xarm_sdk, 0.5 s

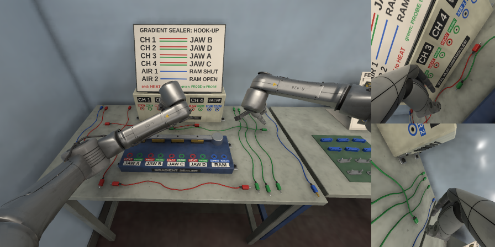R 720 -376 99, -4 -63 -78, 100 -6 0, 14, tips 15 29 135, 17 72 135, 6 47 80, -11 44 71. L 729 110 109, 3 44 -90, -100 10 2, 14, tips 15 -29 134, 17 -72 135, 7 -47 81, -11 -43 71. Base. Head 0 41. Camera 141 -1 584, 75 0 -66, 0 -100 0
right.set_servo_cartesian([720.2, -376.1, 98.9, 179.9, 38.9, 86.3])
right.set_gripper_position(115)
right.move_thumb(15.0, 29.2, 134.5)
right.move_index(16.7, 71.6, 135.4)
right.move_middle(6.5, 47.3, 80.2)
right.move_ring(-10.9, 43.7, 71.4)
left.set_servo_cartesian([729.3, 109.8, 108.8, 178.9, 25.9, -96.1])
left.set_gripper_position(119)
left.move_thumb(15.0, -28.8, 134.3)
left.move_index(16.5, -71.6, 135.2)
left.move_middle(6.8, -47.3, 80.5)
left.move_ring(-11.0, -43.3, 71.4)
base.move(0.0, 0.0, 0.0)
head.move(-0.1, 41.3)

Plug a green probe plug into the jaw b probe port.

right.set_servo_cartesian([737.4, -417.5, 50.2, 179.9, 39.8, 86.8])
right.move_thumb(15.1, 29.1, 134.7)
right.move_index(16.0, 72.4, 134.9)
right.move_middle(6.4, 47.3, 80.8)
right.move_ring(-11.2, 43.7, 71.9)
left.set_servo_cartesian([739.7, 70.9, 52.6, 179.9, 26.6, -96.1])
left.set_gripper_position(124)
left.move_thumb(14.9, -28.5, 134.2)
left.move_index(16.5, -71.5, 135.4)
left.move_middle(6.7, -47.2, 81.0)
left.move_ring(-11.0, -43.3, 71.9)
base.move(0.1, 0.1, 0.0)
